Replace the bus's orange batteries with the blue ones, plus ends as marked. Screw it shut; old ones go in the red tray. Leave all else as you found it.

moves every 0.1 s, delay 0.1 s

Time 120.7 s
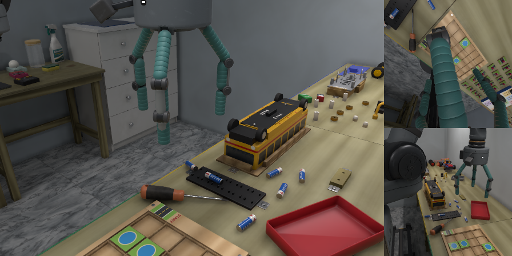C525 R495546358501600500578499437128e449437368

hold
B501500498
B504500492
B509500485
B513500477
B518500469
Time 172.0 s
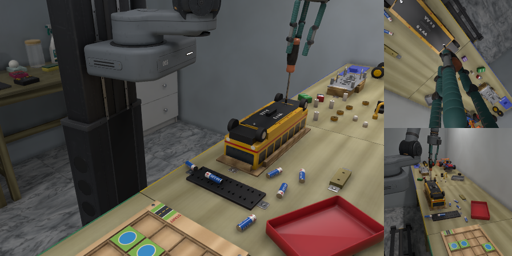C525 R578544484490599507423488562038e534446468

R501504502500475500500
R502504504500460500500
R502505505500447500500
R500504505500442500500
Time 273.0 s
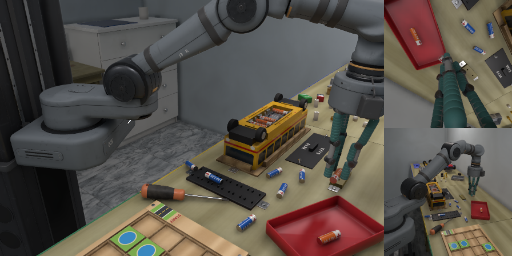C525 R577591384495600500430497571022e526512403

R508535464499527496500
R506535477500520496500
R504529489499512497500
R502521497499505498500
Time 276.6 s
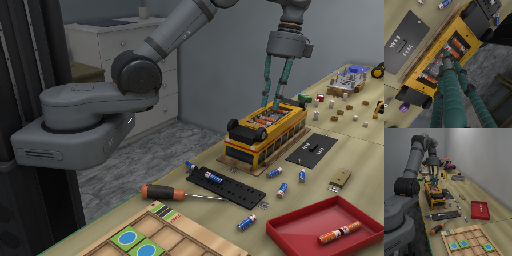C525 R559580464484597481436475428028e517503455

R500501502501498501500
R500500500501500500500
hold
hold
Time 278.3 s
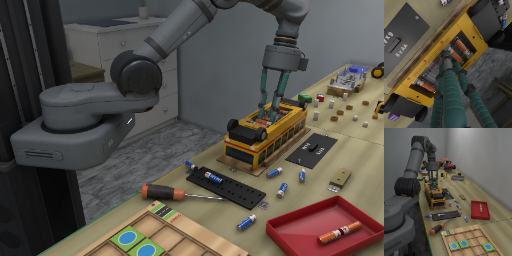C525 R557589463484597480438474425026e517503456

R500502500
hold
hold
hold
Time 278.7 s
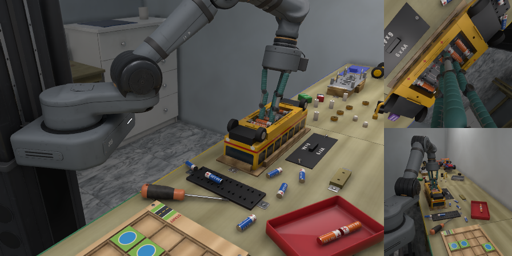C525 R557589463484597480438475425022e517503456

hold
hold
R500500500
R500499500
R500496500
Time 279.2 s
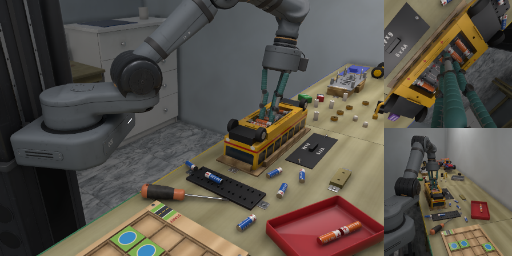C525 R557589463484597480438474425022e517503456

R500491500
R500486500
R500483500
R500484500
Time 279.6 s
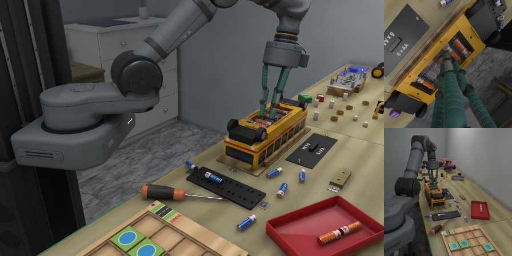C525 R557584463484597480438475425021e516502455

R500488500
R500494500
hold
hold
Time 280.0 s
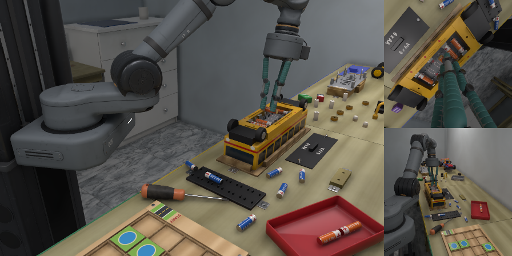C525 R557581463484597480438475425021e516501455

hold
R500495498500502500500
R500490494500505499500
R500486484500512498500
R499487472500519497500
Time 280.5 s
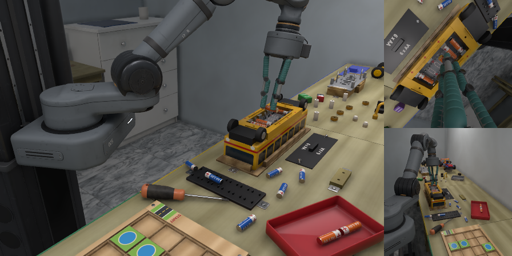C525 R557579463484597481436475428021e515501454

R499491457500526496500
R499496445499531495500
R499501438499532495500
R499504436500532495500
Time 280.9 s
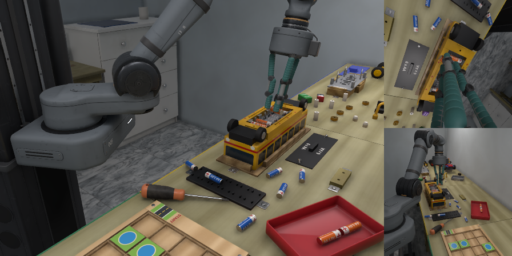C525 R557575442484598487410480461021e512494437

R499507436500531495500
R499508436499530495500
R499510436499529496500
R499511436499529496500
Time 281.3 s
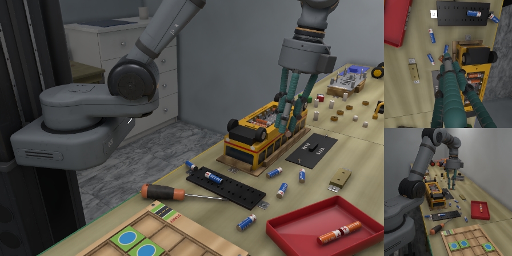C525 R556578414487599494401487506021e509491420

R498513437499530496500
R498514438499531495500
R499518438499531495500
R499522439499532495500
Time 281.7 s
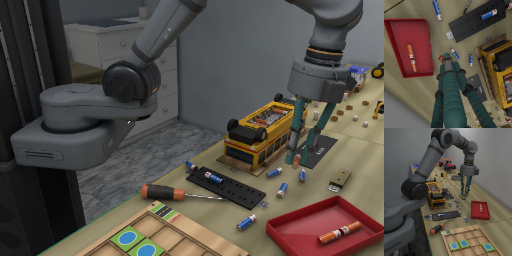C525 R555583390490600499410492544021e509493408

R499528445498532495500
R499532453498531495500
R499536466498526496500
R500536478499519497500
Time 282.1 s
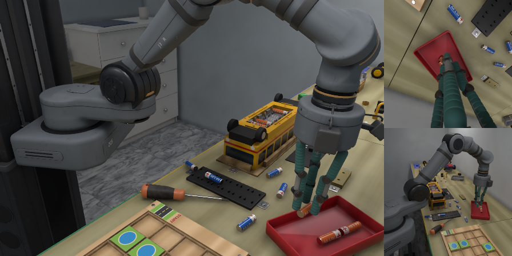C525 R554597364497600501445498583021e511500391

R501529490499510498500
R501520497499504499500
R500511501
R500506501500500500510
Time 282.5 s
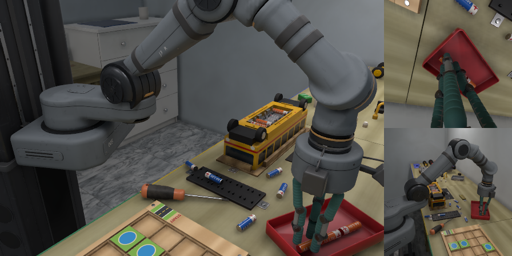C525 R555608360500600500457500590021e513504388

R500503501500500500507
hold
hold
hold
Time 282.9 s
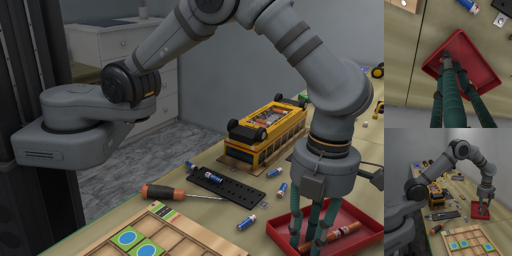C525 R555609360500600500457500590029e513504388

R500500500
hold
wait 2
R500496500
R500491501
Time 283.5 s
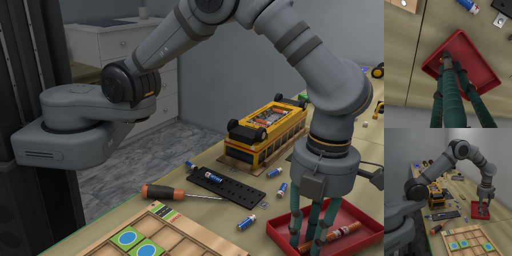C525 R554609360500600500457500590029e513504388

R501481503
R500472508500500501500
R500464518500500502500
R500460529500500504500
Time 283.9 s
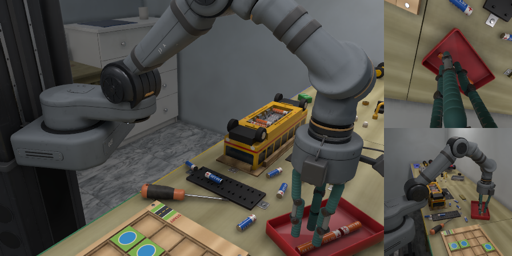C525 R555601362500600500457500590029e511501390

R501463541499500505500
R500469551499500505500
R500477558498500505500
R499482560498501505500
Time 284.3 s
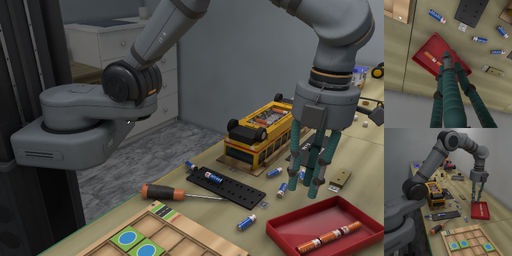C525 R555586378495600499457499590029e508494403

R500486562498501504500
R499489562497501504500
R499492562497501504500
R500494563497501503500
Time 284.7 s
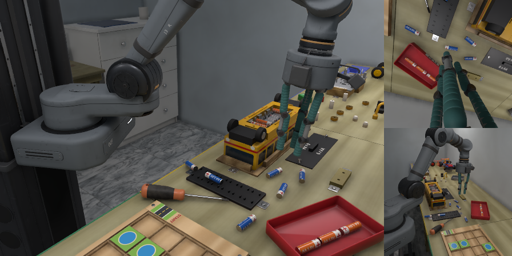C525 R555579404489599495458500591029e508490420

R500496562496501503500
R499498563495501502500
R499500563495502502500
R500502561495502501500
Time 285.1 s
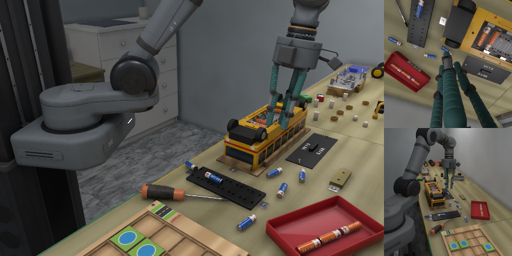C525 R554577434485598488460505592029e509492441

R500505555495502500500
R500507546495502500500
R500506532497502500500
R500505519498501500500
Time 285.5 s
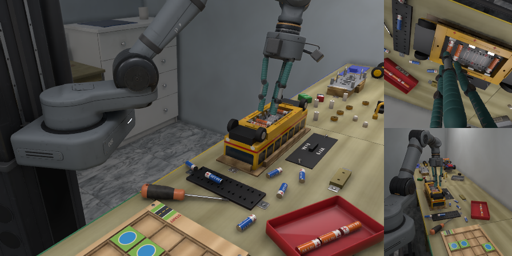C525 R554579455484597482463511592029e511496453

R500503508
hold
hold
hold
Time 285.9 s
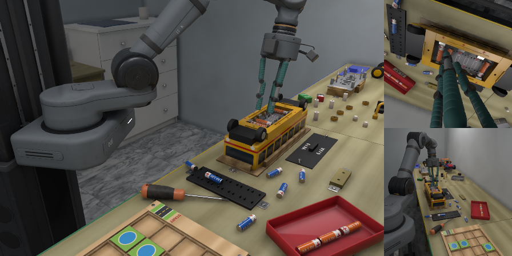C525 R554580460483597480464513592029e512498458

hold
hold
R499504499
R498509498
